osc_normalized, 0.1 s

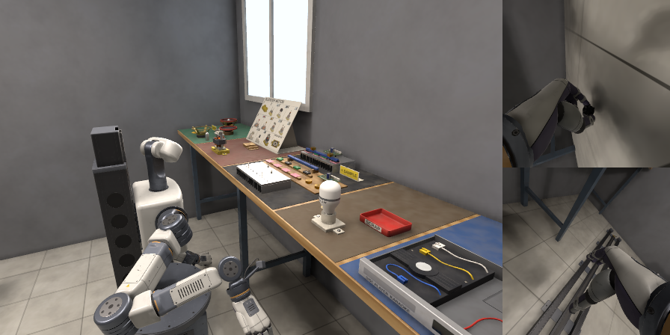R 213 -622 502, 0 0 -100, 26 -97 0, 96, tips 15 -12 123, 21 106 124, 4 106 125, -13 107 122, -28 104 102. L 311 434 29, 11 69 -72, -99 16 0, 10, tips 15 -29 124, 15 -64 125, 7 -44 64, -10 -41 57, -21 -41 52. Camera -48 -1209 1237, 38 87 -31, 91 -40 -3

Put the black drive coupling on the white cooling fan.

[0.000, 0.000, 0.000, 0.000, 0.000, 0.000, -1.00, 0.000, 0.000, 0.000, 0.000, 0.000, 0.000, 0.000, 0.000, 0.000, 0.000, 0.000, 0.000, 0.000, 0.000, 0.000, -0.012, 0.003, 0.090, -0.034, 0.007, 0.010, 1.00, 0.000, 0.000, 0.000, 0.000, 0.000, 0.000, 0.000, -0.006, -0.004, 0.000, 0.000, 0.000, 0.000, 0.000, 0.000]
